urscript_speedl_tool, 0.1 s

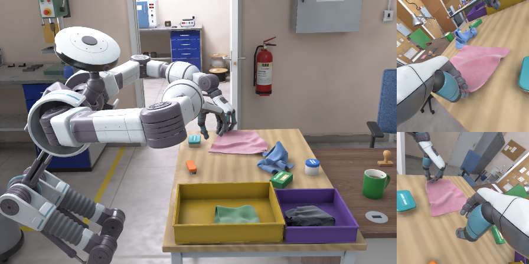R 41 620 1547, 7 100 3, 87 -7 49, 42, tips 21 27 153, 30 89 155, 6 89 154. L 115 716 1842, 2 100 -2, -74 3 67, 0, tips 21 -45 154, 30 -65 155, 6 -64 154. Base. Camera 757, -1 37 93, 100 3 0

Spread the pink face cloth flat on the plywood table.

speedl(in_tool([0.020, 0.007, 0.008, 0.05, 0.00, -0.03]), a=5) # right
rq_move(166) # right
set_thumb([0.000, 0.000, 0.000]) # right
set_index([0.000, 0.000, 0.000]) # right
set_middle([0.000, 0.000, 0.000]) # right
speedl(in_tool([-0.002, 0.017, -0.001, 0.00, 0.00, -0.05]), a=5) # left
rq_move(255) # left
set_thumb([0.000, 0.000, 0.000]) # left
set_index([0.000, 0.000, 0.000]) # left
set_middle([0.000, 0.000, 0.000]) # left
set_base([0.000, 0.000, 0.00])
